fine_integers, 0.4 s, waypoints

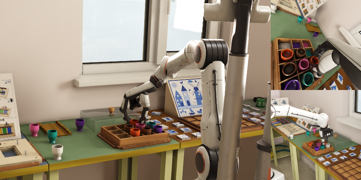R 598 -200 841, 3 1 -100, 90 44 3, 31, tips 22 39 177, 34 92 178, 8 90 177, -14 61 79, -31 59 72. Base. Camera -564 1143 1382, 64 -74 -22, -75 -66 4
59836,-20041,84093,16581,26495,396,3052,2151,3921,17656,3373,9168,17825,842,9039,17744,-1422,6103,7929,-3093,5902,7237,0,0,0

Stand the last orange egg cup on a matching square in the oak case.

59836,-20041,83893,16689,26393,419,3017,2146,3829,17654,3368,9173,17826,843,9048,17745,-1444,6145,7858,-3030,5896,7256,13,19,0
